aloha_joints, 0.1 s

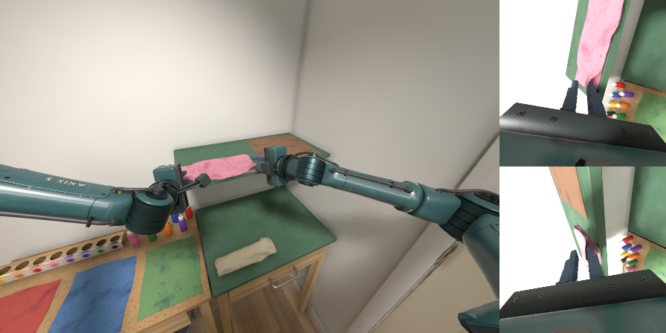R joints 72 54 -73 114 28 -41 -29, 596 -144 1190, 86 40 -31, -32 -6 -95, 18. L joints 117 28 -125 122 22 -72 31, 552 88 1189, 95 -7 -31, -32 -6 -95, 18. Torso joints 508. Base. Head -12 30. Camera 118 -19 1461, 85 -18 -50, -21 -98 0
[2.047, 0.489, -2.190, 2.127, 0.380, -1.249, 0.546, 0.16, 1.249, 0.941, -1.271, 1.983, 0.497, -0.708, -0.510, 0.16, 0.508, 0.000, 0.000, 0.000, -0.209, 0.525]

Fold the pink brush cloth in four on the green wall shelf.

[2.047, 0.490, -2.188, 2.139, 0.381, -1.260, 0.548, 0.16, 1.250, 0.947, -1.269, 1.993, 0.498, -0.711, -0.509, 0.16, 0.508, 0.000, 0.000, 0.000, -0.209, 0.526]
